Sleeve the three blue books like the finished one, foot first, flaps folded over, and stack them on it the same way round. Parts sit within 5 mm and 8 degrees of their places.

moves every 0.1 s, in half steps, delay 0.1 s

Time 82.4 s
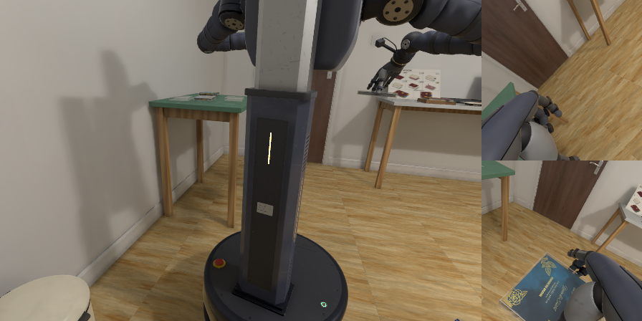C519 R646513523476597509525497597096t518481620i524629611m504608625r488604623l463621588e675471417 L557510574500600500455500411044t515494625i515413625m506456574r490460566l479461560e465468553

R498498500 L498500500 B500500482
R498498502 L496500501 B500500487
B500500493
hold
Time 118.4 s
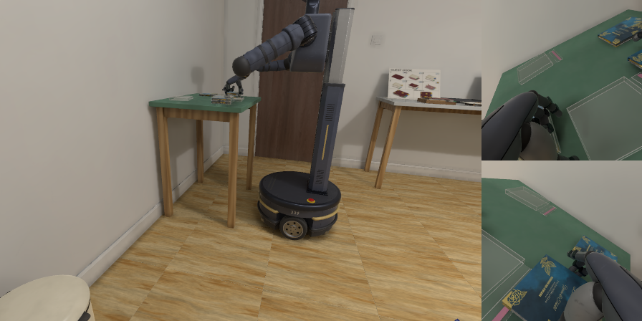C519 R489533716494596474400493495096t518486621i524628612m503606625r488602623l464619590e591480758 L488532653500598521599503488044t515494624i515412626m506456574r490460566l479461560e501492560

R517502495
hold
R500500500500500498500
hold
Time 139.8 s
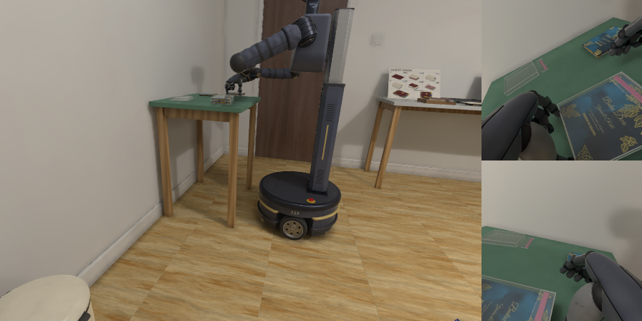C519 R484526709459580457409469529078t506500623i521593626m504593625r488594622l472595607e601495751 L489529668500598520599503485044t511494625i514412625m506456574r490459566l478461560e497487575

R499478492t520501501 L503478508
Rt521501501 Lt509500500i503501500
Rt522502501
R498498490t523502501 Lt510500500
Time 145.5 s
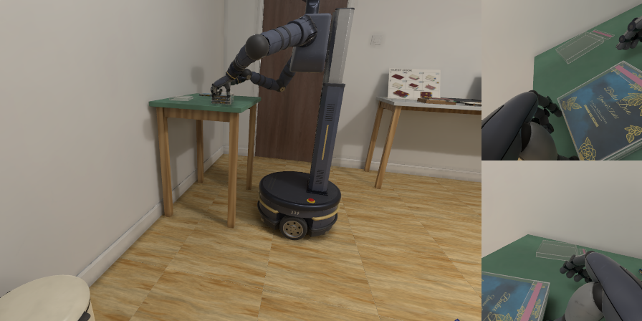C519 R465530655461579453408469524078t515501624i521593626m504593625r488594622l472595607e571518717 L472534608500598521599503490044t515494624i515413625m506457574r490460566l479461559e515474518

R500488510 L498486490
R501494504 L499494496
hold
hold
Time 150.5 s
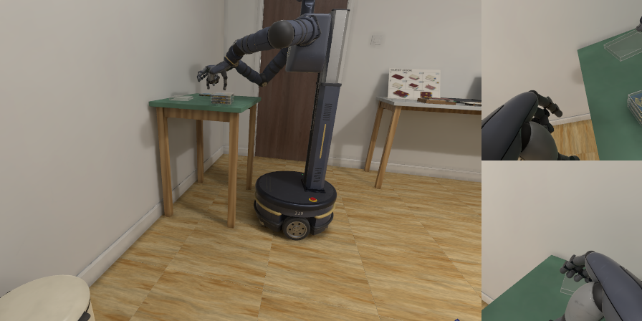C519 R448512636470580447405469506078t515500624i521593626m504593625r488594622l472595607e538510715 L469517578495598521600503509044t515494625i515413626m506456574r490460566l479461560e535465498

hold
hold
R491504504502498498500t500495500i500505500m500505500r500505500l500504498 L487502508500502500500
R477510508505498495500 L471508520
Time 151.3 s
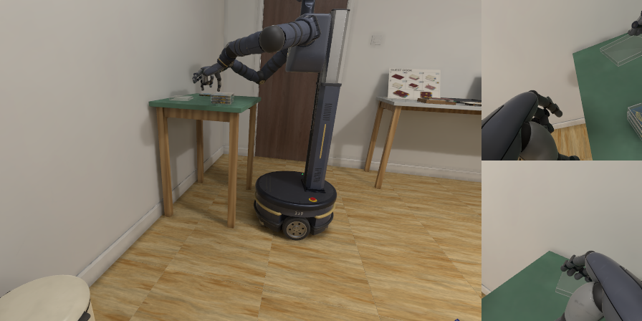C519 R439517639478585453403475501088t515495624i521598625m504598625r487598622l473597606e530503714 L456521586497598521600502504044t515494625i515413626m506456574r490460566l479461560e522471509

R436526526516492487500 L415522556500508502500e439514566
R435526524516494487500 L415522556500508502500
R435528524516494489500 L415522556500508502500
R435530524516492489500 L417522556500508502500
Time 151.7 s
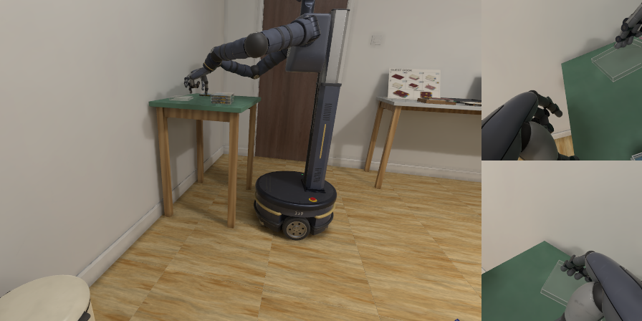C519 R427522644488591461401484494088t515495624i521598625m504598625r487598622l473597606e522496710 L440525597498598521600502499044t515494625i515413626m506456574r490460566l479461560e512473520

R437526524516494489500 L419522555498508502500
R443524521514494489500 L426520550498508502500
R456518516511496492500 L444514539500506502500
R472512511508498497500 L462508523
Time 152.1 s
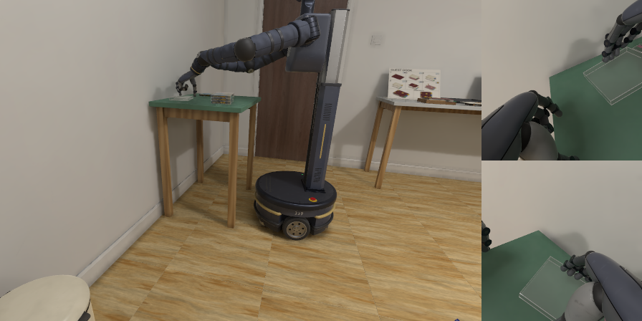C519 R414529650498596471401494487088t515495624i521598625m504598625r487598622l473597606e512486699 L423530609500598521600502492044t515494625i515413626m506456574r490460566l479461560e503476537

R489506506506500499500 L481504509
hold
R500500502
L502500500500500500500
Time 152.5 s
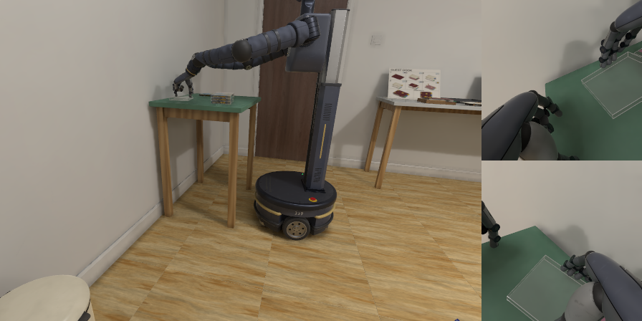C519 R410530651500597475401497485088t515495624i521598625m504598625r487598622l473597606e509482694 L418531612499598521600502491044t515494625i515413626m506456574r490460566l479461560e500476543

hold
Ri500501500m500508500r500507500l499506497 L500500500
Ri502519494m500519497r499518495l498507496
Rm500519496r498519494l497506497
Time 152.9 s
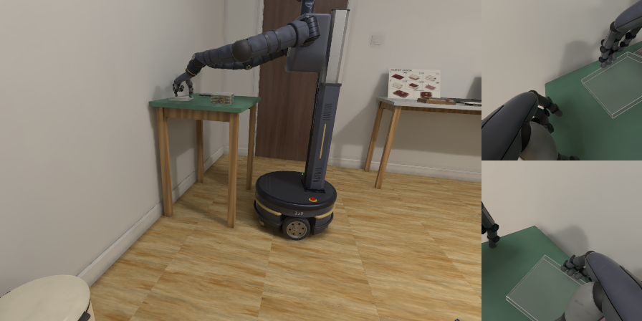C519 R410530651500597475401497486092t515495624i521600625m504603625r487603622l472599605e509482694 L418531612499598521600502491044t515494625i515413626m506456574r490460566l479461560e500476543

Ri502516493m500517495r498518492l496505497
Ri501511493m500512496r498513494l497505497
Ri501511493m500509498r499509495l498506496
Ri501509494m500507498r500506497l498506496
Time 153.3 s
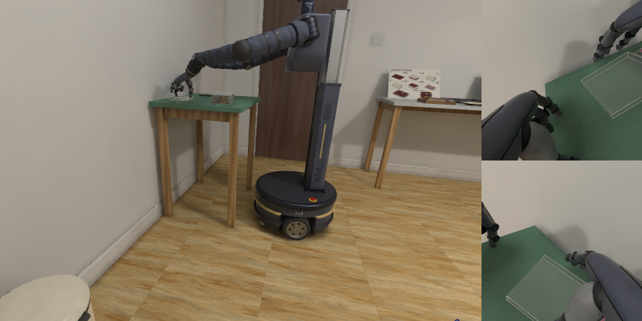C519 R410530651500597475401497486096t515495624i523622616m504626620r485626613l469603603e509482694 L418531612499598521600502491044t515494625i515413626m506456574r490460566l479461560e500476543

Rm500506498l498506496
Rr500501500l498506496
Rl498505496
Rl498505496
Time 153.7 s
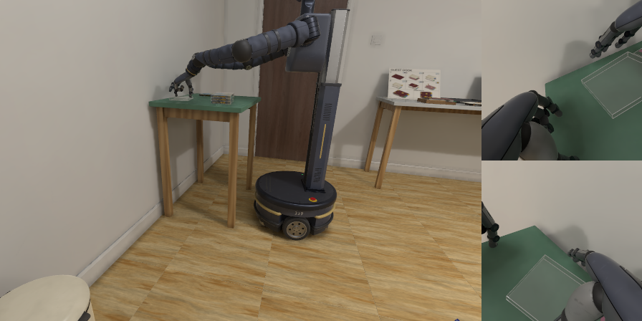C519 R410530651500597475401497486096t515495624i524629611m504632618r485630611l468608600e509482694 L418531612499598521600502491044t515494625i515413626m506456574r490460566l479461560e500476543

Rl498505496
hold
Rl499505495
R500508500l499505495
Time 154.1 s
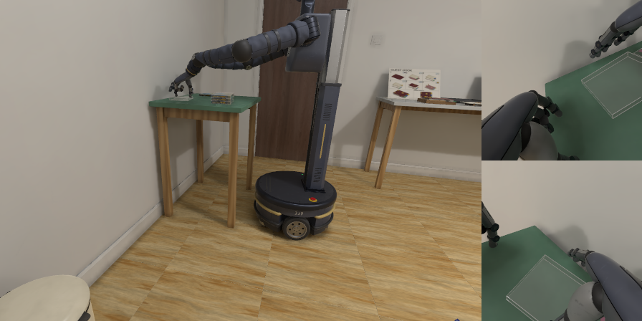C519 R410530651500597475401497486096t515495624i524629611m504633617r485630611l466613596e509482694 L418531612499598521600502491044t515494625i515413626m506456574r490460566l479461560e500476543

R502518500l499505495
R502526500498500500500l498505495
R500530500l498505495
R500528502l498505495
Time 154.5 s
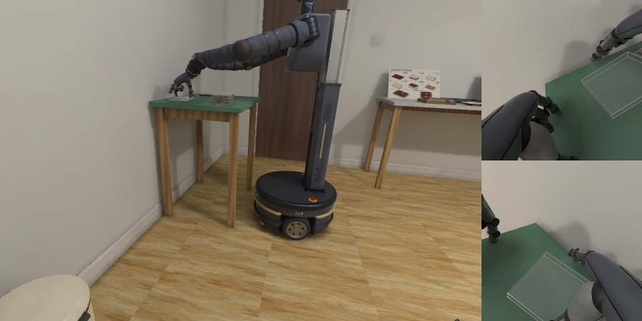C519 R410534651500597475401496486096t515495624i524629611m504633617r485630611l465617592e510483693 L418531612499598521600502491044t515494625i515413626m506456574r490460566l479461560e500476543

R498522500
R496514499l500501498
R496506499
R496502501l500501499
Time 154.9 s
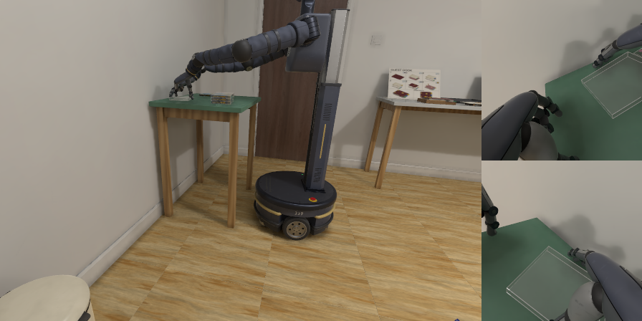C519 R410539651500597474401496486096t515495624i524629611m504633617r485630611l463621588e510484690 L418531612499598521600502491044t515494625i515413626m506456574r490460566l479461560e500476543

Rl499503497
R500500500l499502497
Rl500500499
Rm500491504r501494504
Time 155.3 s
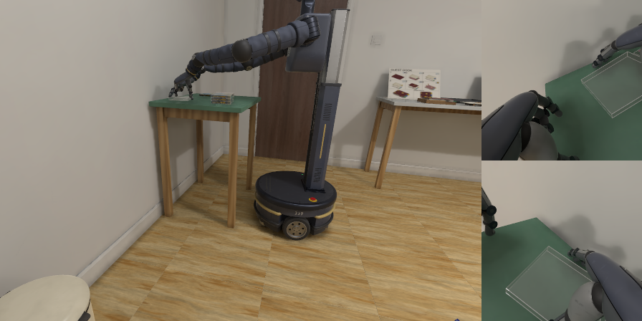C519 R409539651500597474401496486096t516494624i524629611m504633617r485630611l464621588e509484689 L418531612499598521600502491044t515494625i515413626m506456574r490460566l479461560e500476543

Rm500486506r502487507l499502497
hold
Rm500491503
Rm500489503r500493503
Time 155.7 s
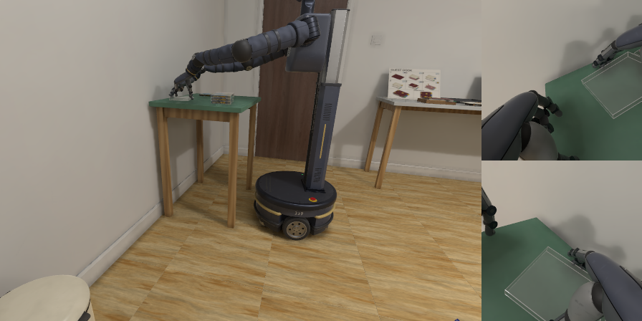C519 R409539651500597475401496486096t516493624i524629611m504622622r486620617l464620590e509484689 L418531612499598521600502491044t515494625i515413626m506456574r490460566l479461560e500476543

Rm500487503r500492503
Rm500487503r500492503
Rm501489503
Rm501492503r500498501
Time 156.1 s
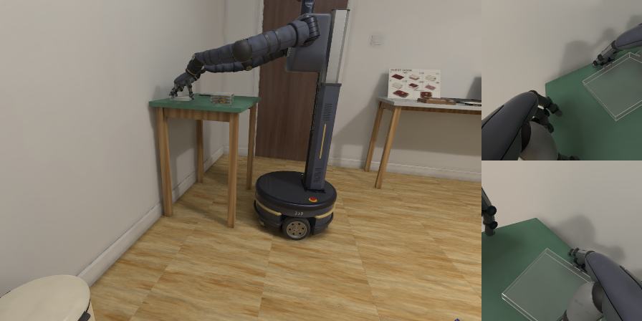C519 R409539651500597475401496486096t516489623i524629611m504616623r486614619l464620590e510484690 L418531612499598521600502491044t515494625i515413626m506456574r490460566l479461560e500476543

Rm501495503r500502500
hold
Rm500503499r500503498
Rm499505497
Rm499505497
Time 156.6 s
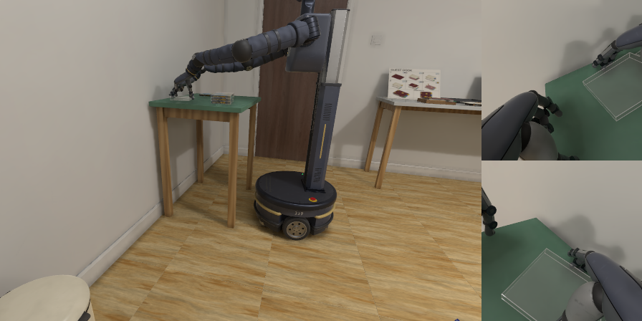C519 R409539652500597475401496486096t516490623i524629611m504619623r486617618l464620589e510484690 L418531612499598521600502491044t515494625i515413626m506456574r490460566l479461560e500476543

R502494500m499502498r501500500
R504490499m500499500r501499502
R516488499500502500500m500497502r501497503
R529486501m501496503r501495503
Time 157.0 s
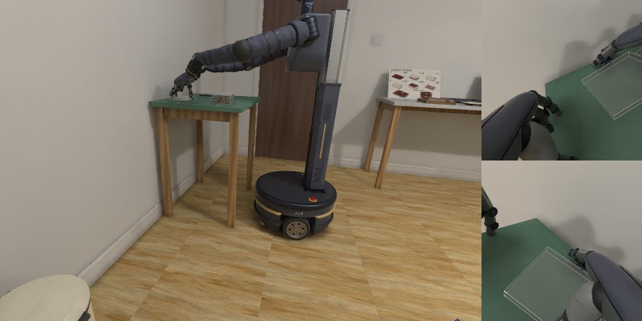C519 R410538651500597475401496486096t516493624i524629611m503622621r487619617l464620589e510484691 L418531612499598521600502491044t515494625i515413626m506456574r490460566l479461560e500476543

R543490500500504500500m501494504r501493503e525526557
R551498499500506500500m501492503r500493502e527526558
R546506498m501492502r500496500e526526544 Le498492498
R536512497500502498500r499499499
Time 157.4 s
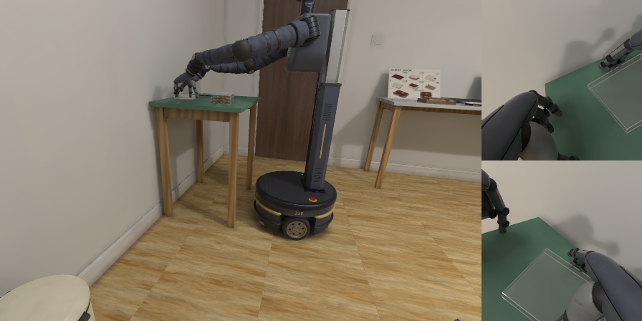C519 R418536651499597475401496489096t516490623i524629611m504618624r487615619l464620589e515490702 L418531612499598521600502491044t515494625i515413626m506456574r490460566l479461560e500476543

R520512498
R508510499m500502499r500503499
Rm499504498r500504500
R500502500m499504498r501503500
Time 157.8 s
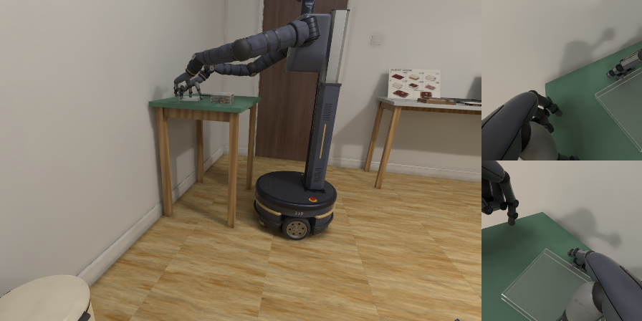C519 R423539651499597475401497490096t516491623i524629611m504619623r486617618l464620589e518493705 L418531612499598521600502491044t515494625i515413626m506456574r490460566l479461560e500475543

Rm499501499
Rm500497501r501497501
Rt500499500m500509496r499507496
Rt500501500m500516492r498515491
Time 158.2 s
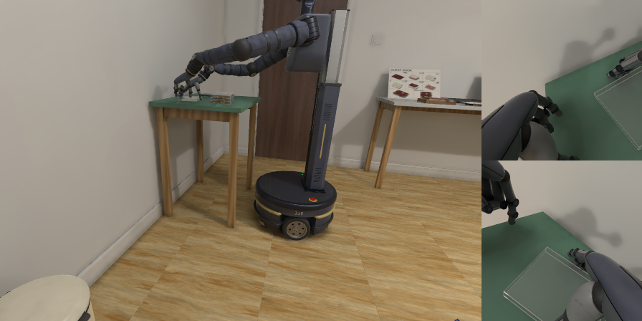C519 R423539651499597475401497490096t516492624i524629611m503621622r487619617l464620589e518493705 L418531612499598521600502491044t515494625i515413626m506456574r490460566l479461560e500475543

Rm500516491r497516489
Rt500501500m500506497r499505496
Rt500499500m500499502r500497502
Rm500496503r501495504
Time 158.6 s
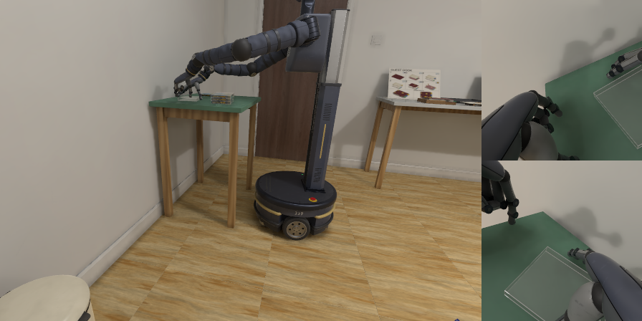C519 R423539651499597475401497490096t516493624i524629611m503637614r484634608l464621589e518493705 L418531612499598521600502491044t515494625i515413626m506456574r490460566l479461560e500475543

Rm500497502
Rt500501500
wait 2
R500494500
R500486502
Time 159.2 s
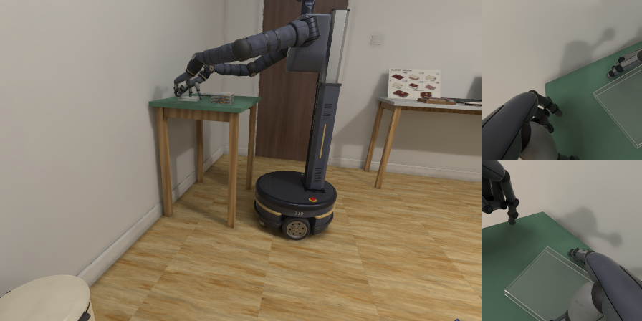C519 R423539651499597475401497490096t516493624i524629611m503634617r485630612l464621589e518493705 L418531612499598521600502491044t515494625i515413626m506456574r490460566l479461560e500475543

R503474506
R504468513500502500500 L501500504
R508470533m501500501r500500499 L501498508
R514478556500502500500 L500498512
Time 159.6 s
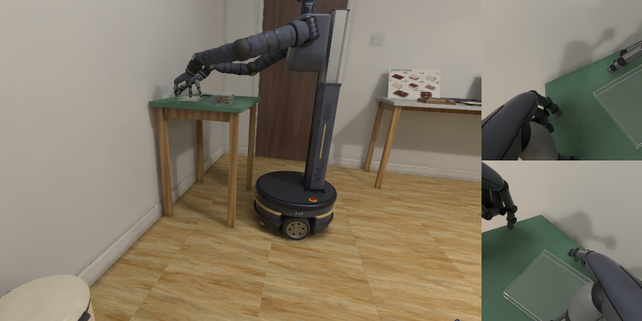C519 R424534652499597475401497491096t516493624i524629611m503634617r485629612l464621588e518492707 L418531612499598521600502491044t515494625i515413626m506456574r490460566l479461560e500475543

R521488582500502500500 L501498518
R523496595500504500500m500499500 L502500522
R524500597 L502500520
R522500587500502500500l500501499e537492558 L501498518
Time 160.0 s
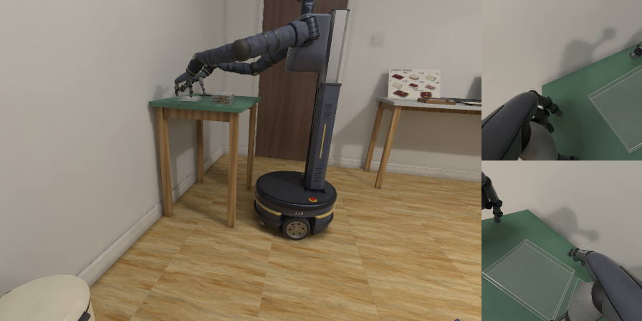C519 R428531668498597475400496493096t516493624i524629611m504633618r485629611l464621588e524492719 L418531616500598521600502491044t515494625i515413626m506456574r490460566l479461560e499476546

R518500566500502500500 L500498512
R512500543 L499500508
R506500521l500499500 L501500504
hold
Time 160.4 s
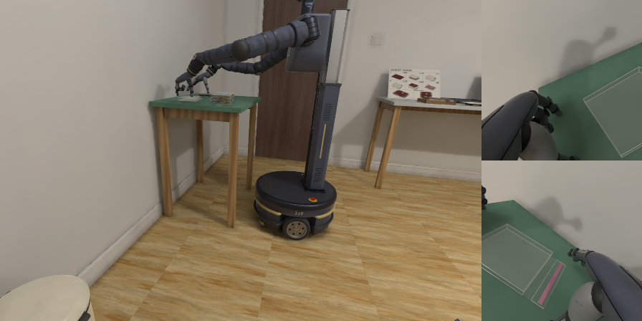C519 R432531684498597475400496494096t516493624i524629611m504633617r485629611l463622587e531491729 L418531619499598521600502491044t515494625i515413626m506456574r490460566l479461560e499476548

Rl500499500
R500500498
R500500502t500502501i498478512m500475508r502474511l504492509
R503500516t499504501i497466514m500461508r502465511l509475519 L501500504
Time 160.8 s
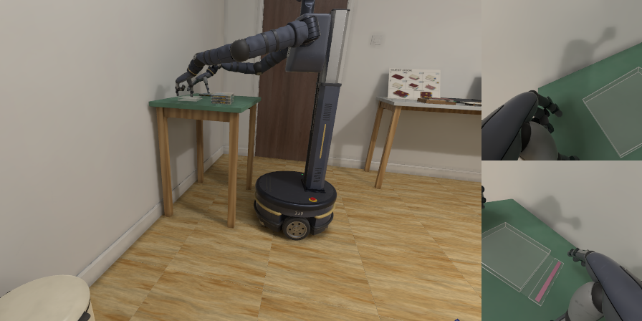C519 R432531684498597475400496494096t515493624i524628612m504632618r485628612l464620588e531491729 L418531619499598521600502491044t515494625i515413626m506456574r490460566l479461560e499476548

R508500533500502500500m500468505 L499500508
R515500558t500502500i499486503r501492501 L501500514
R521500582500504500500i500495501m500496500r500497500l501497501 L501498518500498500500
R523498595t500501499l500499501 L502498520
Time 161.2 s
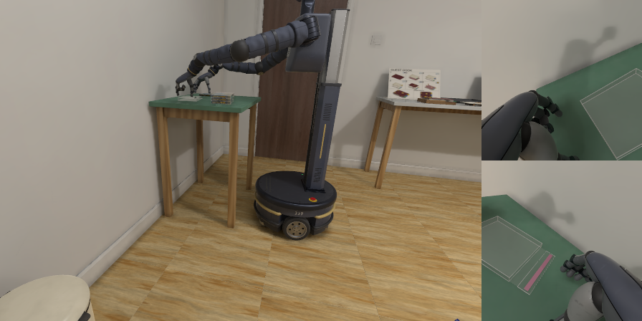C519 R434531696497597475400496496082t515497625i521595625m504594626r488596622l472596607e536490735 L418531622499598521600502492044t515494625i515413626m506456574r490460566l479461560e498476550

R526500599500504500500t500503500 L502498520
R526500601t500508501i500495500m500497500 L502498520
R526500599500504500500t500501500i500501500m499500500 L502498520
R524498597t500510500i500496500m500497499 L502500520
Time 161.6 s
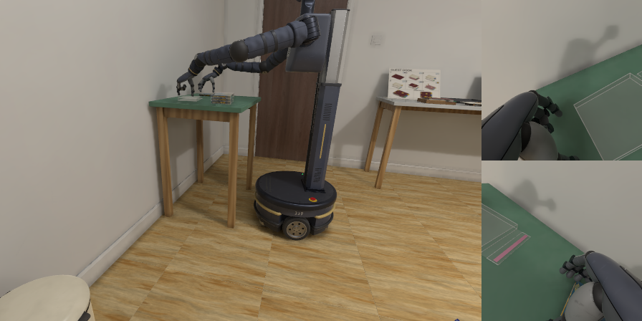C519 R440531717496597475400496499074t515502625i521591626m504592626r487594622l472595607e545487744 L419531626499598521600502492044t515494625i515413626m506456574r490460566l479461560e498476554

R522500589500502500500t500498500i500502500m500501500 L501500518
R516500568500502500500t500497500 L501500514
R510498545e513486514 L500498510
R506500519 L501498504500498500500
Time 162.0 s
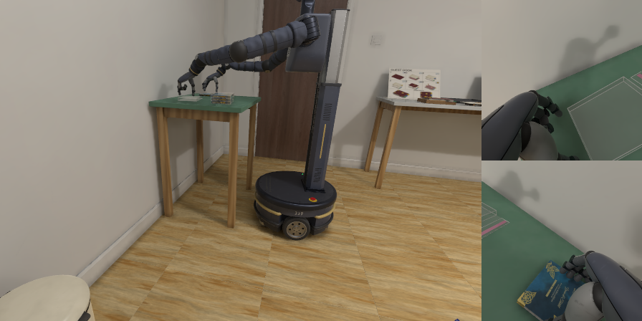C519 R443531732496597475400496500076t515502625i521593626m504593625r487594622l472595607e549485747 L419531629499598521600502492044t515494625i515413626m506456574r490460566l479461560e497476556

L500500500
R500500498
hold
Ri500502501m500508500r500508500l500506497
Ri501517496m500519498r499516497l498512494
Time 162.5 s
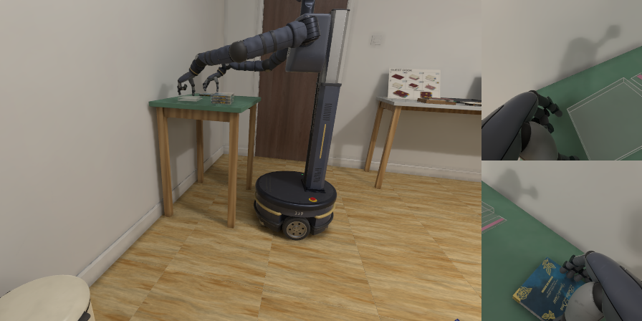C519 R444531733496597475400496500077t515501625i521593626m504593626r487594622l472595607e549484748 L419531629499598521600502493044t515494625i515413626m506456574r490460566l479461560e497476557

Ri502519495m500519497r499519495l497510495
Ri502518493m500519495r498518493l496508495
Ri501516492m500515496r499514494l496506496
Ri501514492m500511497r499510496l497505496
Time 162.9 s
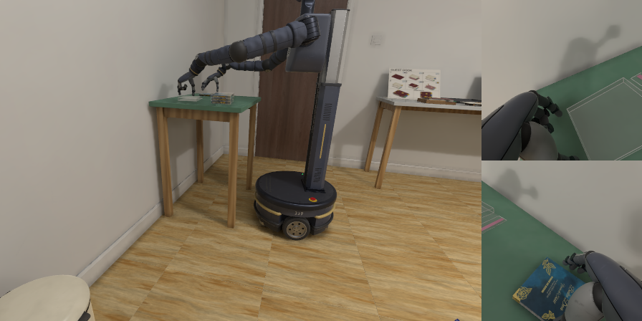C519 R444531733496597475400496500096t515501625i523613621m504615623r486615617l469607601e549484748 L419531629499598521600502493044t515494625i515413626m506456574r490460566l479461560e497476557

Ri501511493m500508498r500507498l498505496
Rm500507498r500505498l498505496
Rm500506498r500504498
Ri500501499m500504498l499505495
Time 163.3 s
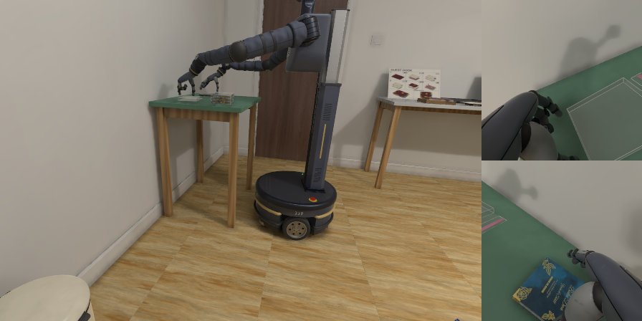C519 R444531733496597475400496500096t515500625i524628612m504630619r485628612l466613596e549484748 L419531629499598521600502493044t515494625i515413626m506456574r490460566l479461560e497476557

Rm500502499l499505495
Rl499505495
Rl498505495
Rl498505495
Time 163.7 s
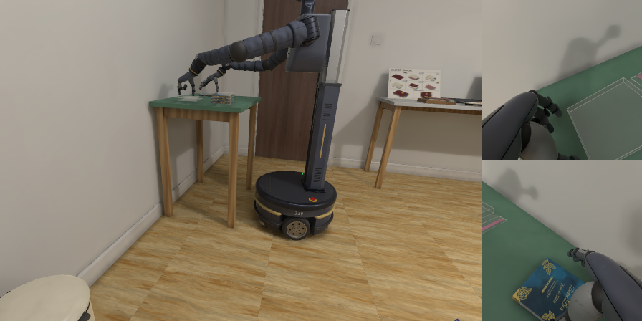C519 R444531733496597475400496500096t515500625i524629611m504633617r485630611l465617593e549484748 L419531629499598521600502493044t515494625i515413626m506456574r490460566l479461560e497476557

R500510500500500498500
R500520500
R498530500500500498500
R498534502
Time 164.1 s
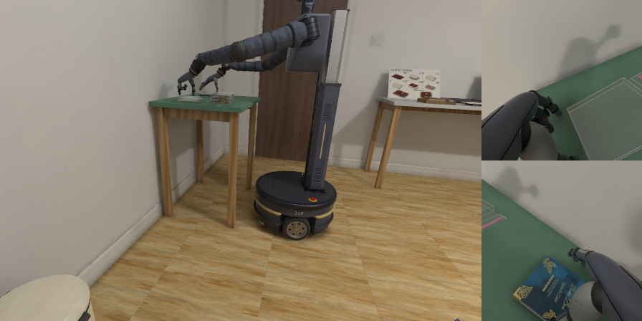C519 R444533733497597475400497500096t515500625i524629611m504633617r485630611l463621588e549485747 L419531629499598521600502493044t515494625i515413626m506456574r490460566l479461560e497476557

R500530500
R500520500
hold
R502506500
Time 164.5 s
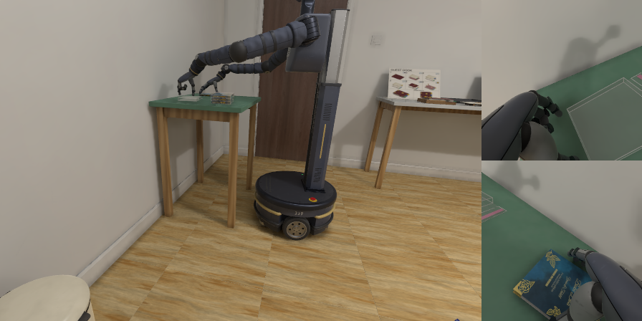C519 R443539734497597475400497500096t515500625i524629611m504633617r485630611l463621588e548487746 L419531629499598521600502493044t515494625i515413626m506456574r490460566l479461560e497476557

hold
hold
Rm500484507r502484508
Rm500482508r502482509
Rm500485506r502482508
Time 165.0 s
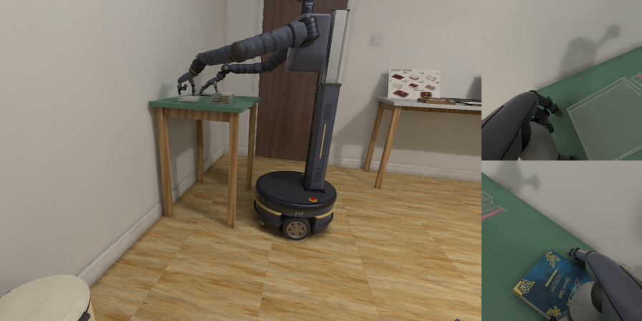C519 R443539733498597475400497500096t515500625i524629611m504624622r486621616l463621588e548487746 L419531629499598521600502493044t515494625i515413626m506456574r490460566l479461560e497476557

Rt500501500m500485504r502481506
Rm501484503r502481505
Rm501484503r502481505
Rm500484502r501482504
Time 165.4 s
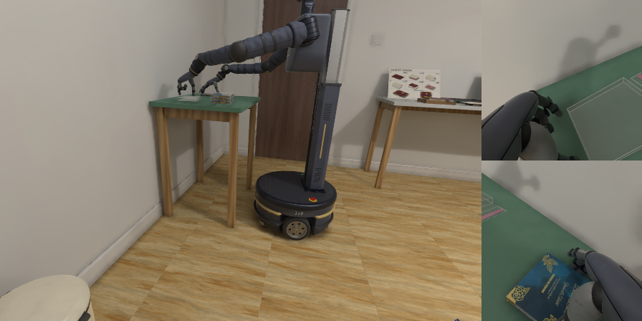C519 R443539733497597475400496500096t517492623i524629611m504612625r488608621l463621588e548487746 L419531629499598521600502493044t515494625i515413626m506456574r490460566l479461560e497476557

Rr501483504
R504504499499500496500m499488501
Rm499490500r501488503
hold
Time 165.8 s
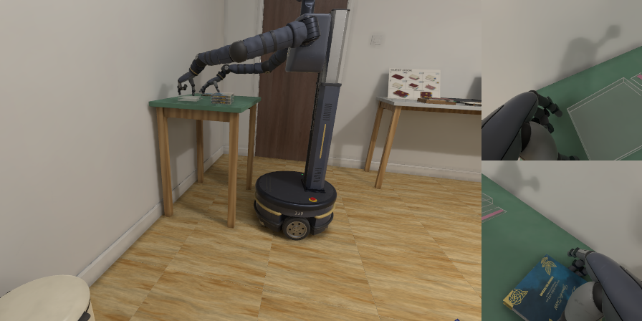C519 R443539733496597475400496500096t517487622i524629611m504607626r488604623l463621588e548487746 L419531629499598521600502493044t515494625i515413626m506456574r490460566l479461560e497476557

R502506502
hold
L500500500
hold
R502502500
R502496500
R502486500
